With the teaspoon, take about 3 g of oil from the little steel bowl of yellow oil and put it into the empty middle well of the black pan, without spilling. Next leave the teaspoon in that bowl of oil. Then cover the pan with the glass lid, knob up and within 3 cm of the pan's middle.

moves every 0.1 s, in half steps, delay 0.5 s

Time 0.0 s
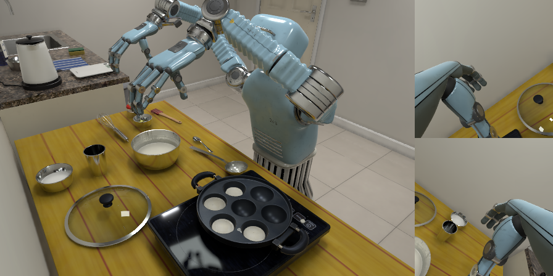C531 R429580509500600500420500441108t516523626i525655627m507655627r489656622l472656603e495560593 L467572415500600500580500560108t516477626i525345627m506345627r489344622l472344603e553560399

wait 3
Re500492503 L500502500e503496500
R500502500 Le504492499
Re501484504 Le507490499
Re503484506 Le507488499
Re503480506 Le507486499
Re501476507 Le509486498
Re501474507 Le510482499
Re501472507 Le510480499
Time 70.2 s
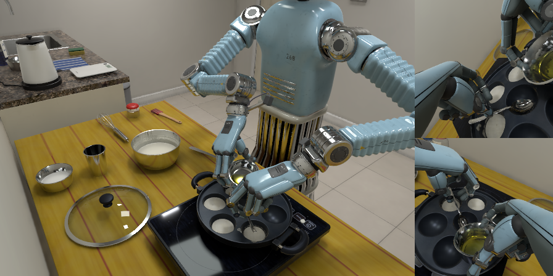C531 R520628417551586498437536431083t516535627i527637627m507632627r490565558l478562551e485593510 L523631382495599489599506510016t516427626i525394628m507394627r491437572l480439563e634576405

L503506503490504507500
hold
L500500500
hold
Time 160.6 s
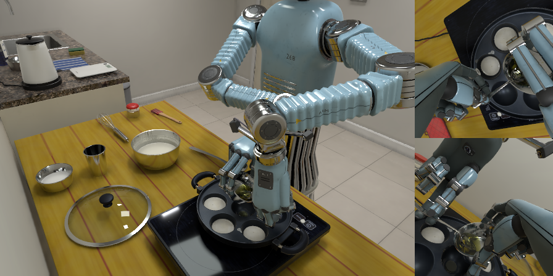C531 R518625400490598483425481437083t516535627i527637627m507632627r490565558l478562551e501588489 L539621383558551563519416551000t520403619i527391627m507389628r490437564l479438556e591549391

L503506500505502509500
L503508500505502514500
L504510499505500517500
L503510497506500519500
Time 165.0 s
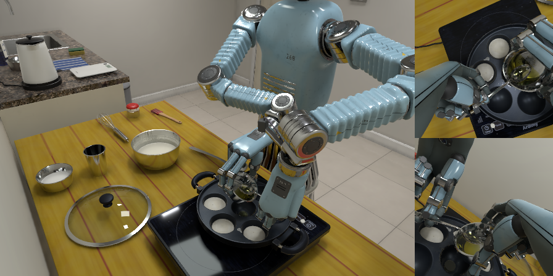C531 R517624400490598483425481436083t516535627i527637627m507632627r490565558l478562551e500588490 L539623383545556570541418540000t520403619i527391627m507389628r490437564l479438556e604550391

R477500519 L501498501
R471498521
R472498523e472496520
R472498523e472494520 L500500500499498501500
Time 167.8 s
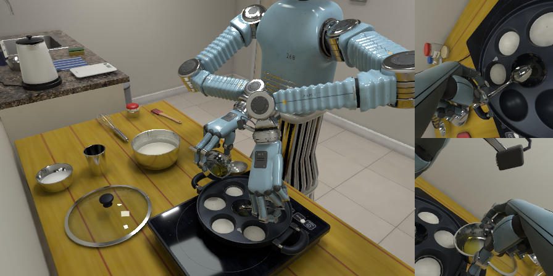C531 R501622422490598483425481436083t516535627i527637627m507632627r490565558l478562551e482589509 L538627385562577516537454581000t520403619i527391627m507389628r490437564l479438556e595549390

L501498499507498502500
R501500499 L503496494515496502500
R504500496 L506494492522492504500
R503500494 L507492490528492507500
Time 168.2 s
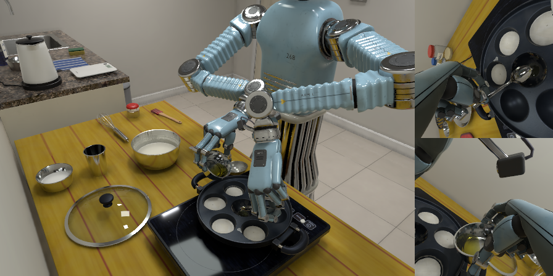C531 R501622422490598483425481436083t516535627i527637627m507632627r490565558l478562551e482589509 L538627385562577515538455581000t520403619i527391627m507389628r490437564l479438556e595549390

R503500492 L509492489531492507500
R505500490 L509490489532492508500
R506500486 L509490489532492508500
R509500481e509496478 L506488492529494511500
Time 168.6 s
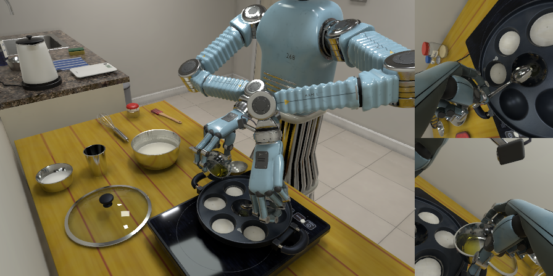C531 R502623421490598483425481436083t516535627i527637627m507632627r490565558l478562551e483589509 L539626384559576528536445575000t520403619i527391627m507389628r490437564l479438556e597548391

R512502475e512496475 L506488492526496511500
R512504475e517498477 L506488495525496512500
R512502475e518498478 L504488496522498512500
R509500481 L503492497517498509500
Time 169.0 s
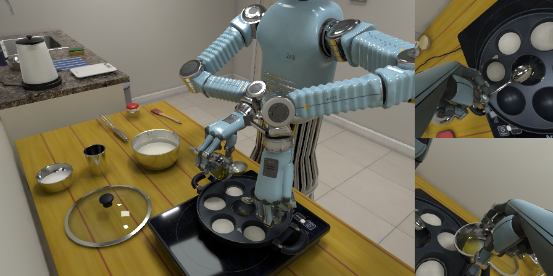C531 R502623418490598483425481437083t516535627i527637627m507632627r490565558l478562551e484589507 L540624383553570547535431563000t520403619i527391627m507389628r490437564l479438556e603546391

R506500489 L503494497510498505500
R502500496
L501498501501500501500
hold
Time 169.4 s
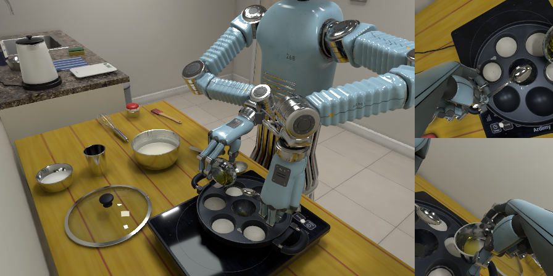C531 R505624412490598483425481436083t516535627i527637627m507632627r490565558l478562551e488589502 L541621382545564562541423549000t520403619i527391627m507389628r490437564l479438556e607546391

L500500500
hold
hold
hold
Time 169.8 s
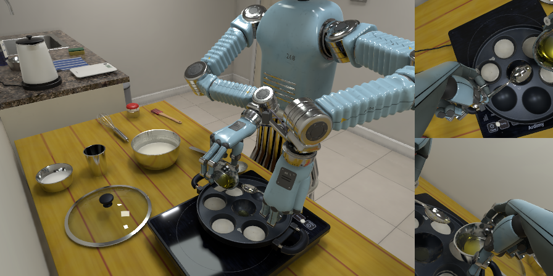C531 R506624411490598483425481437083t516535627i527637627m507632627r490565558l478562551e489589500 L541620382544562565542422546000t520403619i527391627m507389628r490437564l479438556e608546392

hold
hold
hold
hold
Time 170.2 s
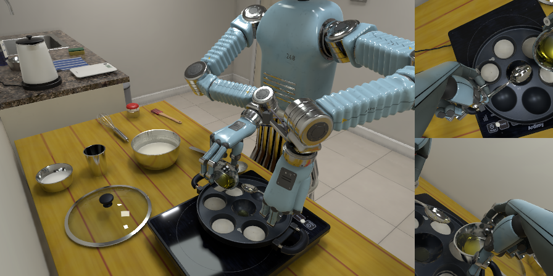C531 R506624411490598483425481436083t516535627i527637627m507632627r490565558l478562551e489589500 L541620381543562565542422546000t520403619i527391627m507389628r490437564l479438556e608546392

hold
hold
hold
hold
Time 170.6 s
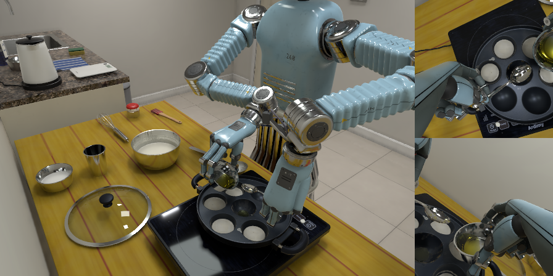C531 R506624411490598483425481436083t516535627i527637627m507632627r490565558l478562551e489589501 L541620381543563565542422546000t520403619i527391627m507389628r490437564l479438556e608546392

hold
hold
hold
hold
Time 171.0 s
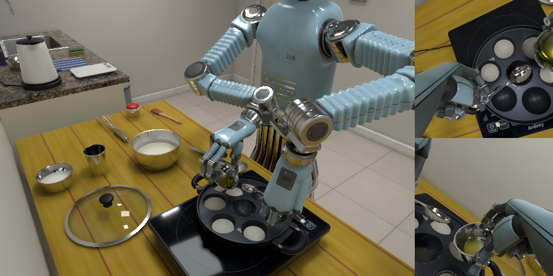C531 R506624411490598483425481436083t516535627i527637627m507632627r490565558l478562551e489589501 L541620381543563565542422546000t520403619i527391627m507389628r490437564l479438556e608546392

hold
hold
hold
hold
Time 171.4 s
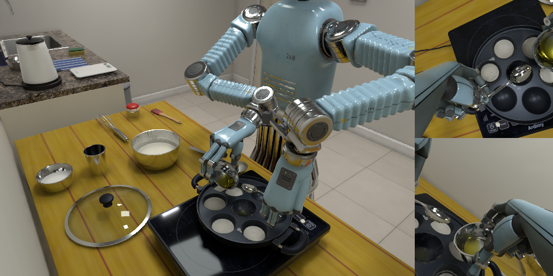C531 R506624411490598483425481436083t516535627i527637627m507632627r490565558l478562551e489589500 L541620381543563565542422546000t520403619i527391627m507389628r490437564l479438556e608546392

hold
hold
hold
hold
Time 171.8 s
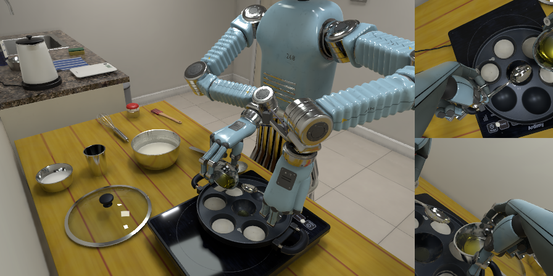C531 R506624411490598483425481436083t516535627i527637627m507632627r490565558l478562551e489589500 L541620381543563565542422547000t520403619i527391627m507389628r490437564l479438556e608546392

hold
hold
hold
hold
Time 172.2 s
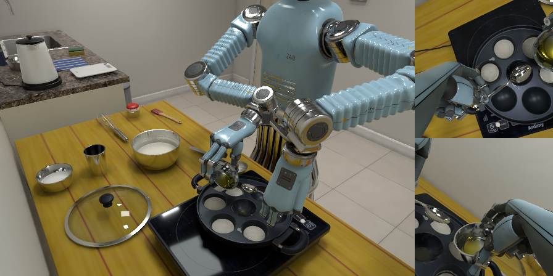C531 R506624411490598483425481436083t516535627i527637627m507632627r490565558l478562551e489589500 L541620381543563565542422547000t520403619i527391627m507389628r490437564l479438556e608546392

hold
hold
R503500500499500499500 L499498501499500499500
R504500496497502494500
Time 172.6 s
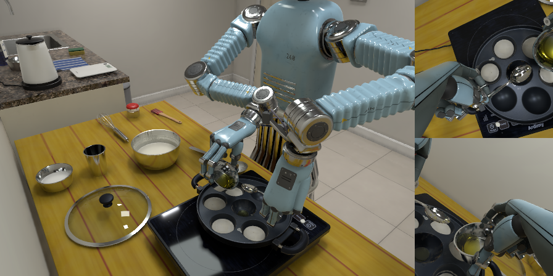C531 R506624411490598483425481436083t516535627i527637627m507632627r490565558l478562551e489589500 L541620381543563565542422547000t520403619i527391627m507389628r490437564l479438556e608546392

R509502492493502490500 L498496504497500497500
R513504488492500486500 L498494504496500496500
R515504486491500484500 L497492503496500496500
R513504485491500484500 L497492503496500496500
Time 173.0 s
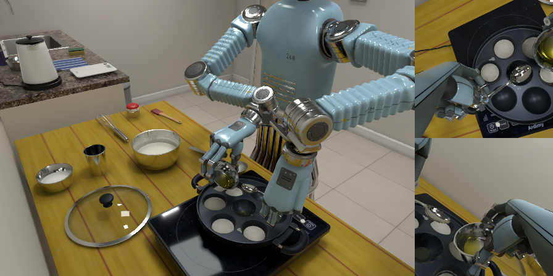C531 R506624411491598482425481437083t516535627i527637627m507632627r490565558l478562551e489589501 L541620381544563564542422547000t520403619i527391627m507389628r490437564l479438556e608546392

R515504486489500483500 L496494504496500493500
R515504486489502483500 L494494505495500491500
R515504486489502483500 L493494507495502491500
R513504488488500484500e503510506 L493494507493502490500
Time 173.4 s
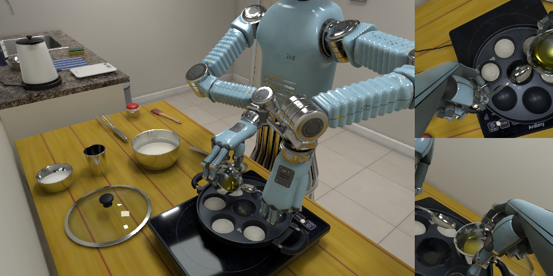C531 R509625408500597477423486438083t516535627i527637627m507632627r490565558l478562551e490591501 L541619382545563563540422549000t520403619i527391627m507389628r490437564l479438556e607545391

R512506492488500484500 L491494508492500488500
R512506492488500484500 L490494509491500487500
R512504492488500484500 L490494509491500487500e469494499
R512506492488500484500 L488494511491500487500
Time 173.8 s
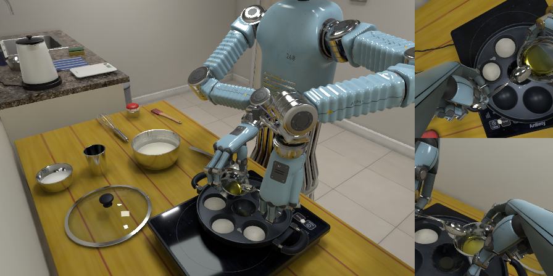C531 R513626404514594469421492440083t516535627i527637627m507632627r490565558l478562551e492595502 L540618383550562560535422552000t520403619i527391627m507389628r490437564l479438556e603545391

R509506495486500485500 L488496511489500485500
R507504496488500487500 L488498511489500485500
R506504497491500490500 L487502509491500487500
R504504496492500491500 L488504508491500487500
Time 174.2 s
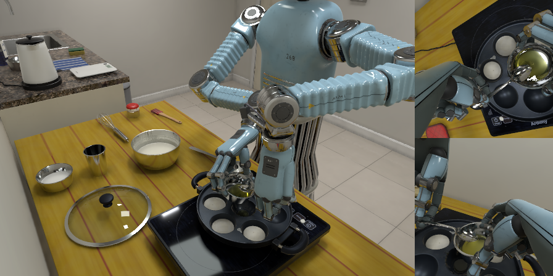C531 R516627401525588461420497440083t516535627i527637627m507632627r490565558l478562551e493598504 L538617384556561556527423558000t520403619i527391627m507389628r490437564l479438556e597545391

R501502499492500491500 L491506508489500488500
R500500500493500493500 L491506511491500490500
R501500501496500496500 L493504507495500491500
R501500501497500497500 L496502504497500494500
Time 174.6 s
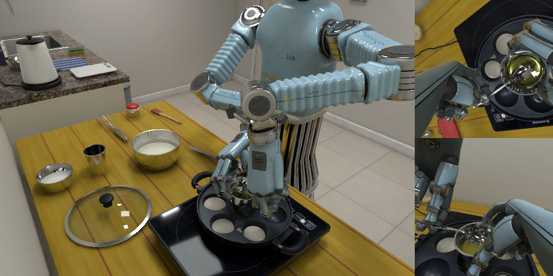C531 R518628400533583455420499440083t516535627i527637627m507632627r490565558l478562551e494601508 L536617386562559552519425563000t520403619i527391627m507389628r490437564l479438556e589546391

L499502501497500497500
hold
hold
R500500500
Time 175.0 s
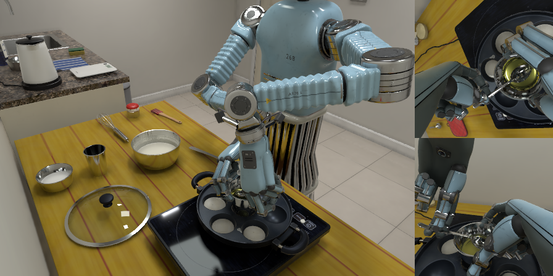C531 R519629399537579451420500440083t516535627i527637627m507632627r490565558l478562551e495603510 L534618387566557548513428568000t520403619i527391627m507389628r490437564l479438556e583547391

Lt499500500i500495500m500496500
Lt500499500m500495501
Li499495501m499495501
Li499495501m500495501
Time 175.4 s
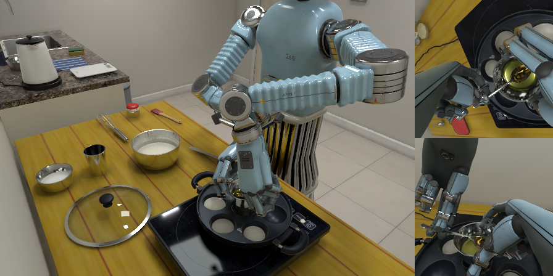C531 R519629399538578450420501440083t516535627i527637627m507632627r490565558l478562551e495603510 L534618387567557548512428569000t520403619i527391627m507389628r490437564l479438556e581547392

Lt500502501i500495501
Lt499506503i501495500m500496500
Lt499507503i500496500m500497499
Lt498507503i499496499m500497499
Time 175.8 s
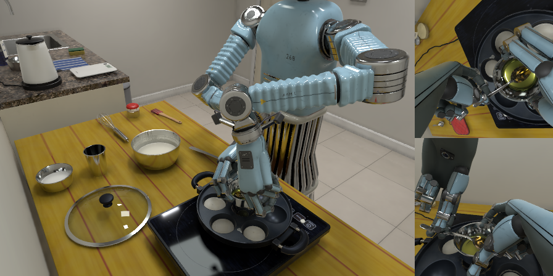C531 R519629399537578450420501440083t516535627i527637627m507632627r490565558l478562551e495603510 L534618387567557548512428568001t520402619i527386627m507384628r490437564l479438556e582547392

Lt498507503i499496499m500497499
Lt498507503i499496500m500496500
Lt499507503i499497500m500496500
Lt499508503
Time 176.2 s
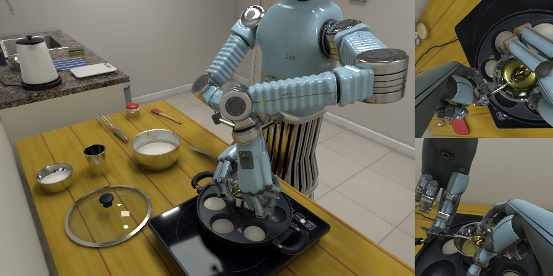C531 R519629399537578450420501440083t516535627i527637627m507632627r490565558l478562551e495603510 L534618387567557548512428568011t519407621i527380628m507379629r490437564l479438556e582547392

Lt499508502
Lt499508502i500499500
L499498499t499507502
L497498494t499508502
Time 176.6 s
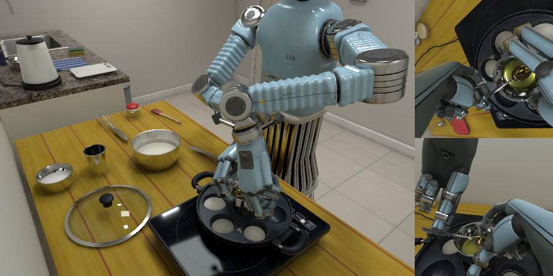C531 R519629399537578450420501440083t516535627i527637627m507632627r490565558l478562551e495603510 L534618387567557548512428568024t517415625i525375628m507375628r490437564l479438556e582547392

L493500487t499506501
L491500481t500501500
L494496476t500499500
L501492472500502503500t499503500
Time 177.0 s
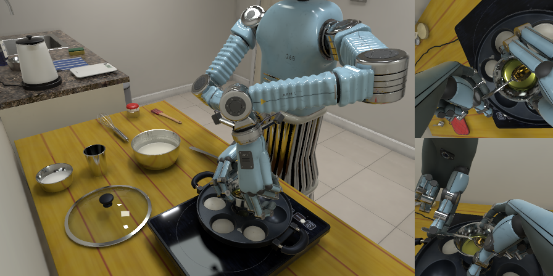C531 R519629399537578450420501440083t516535627i527637627m507632627r490565558l478562551e495603510 L533618387567557548512428568035t516425627i525374628m507374628r490437564l479438556e581547392

R500496506 L511486471500502508500t499503500
R495492513e487492507 L524478467500502511500t500501500
R489484524 L534472463501504513500t500502500
R484478533 L540470461499504514500
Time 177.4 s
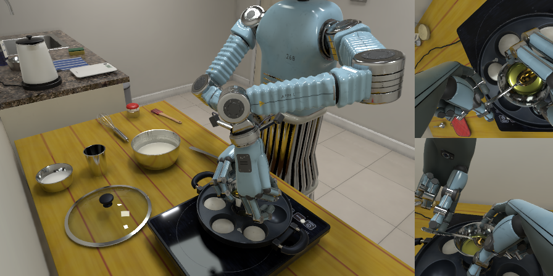C531 R519629399537578450420501440083t516535627i527637627m507632627r490565558l478562551e495603510 L532618382567557548512428568039t515429628i525374628m507374628r490437564l479438556e580548392

R476478541500502500500 L546470455498506518500t500503500
R470478547500504500500 L547470448499508523500t500503500
R461484552501508499500e474496543 L552472444499508525500t500503500
R452490557501512499500e474496548 L553474440497508527500t499503500
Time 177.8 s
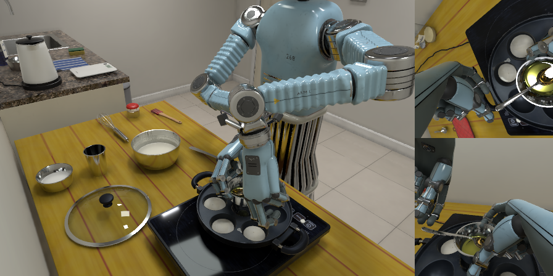C531 R517626403537578450420501441083t516535627i527637627m507632627r490565558l478562551e492602512 L538613374563562546520429568043t514433629i525374628m507374628r490437564l479438556e588544391

R442494564500516500500e478500556 L555476436496508528500t499503500
R436498570500520500500e480502561 L557480434496510531500
R433498572500522500500e483500564 L555480436496510531500t500502500
R432498571500522500500e486498565 L551482443496508528500
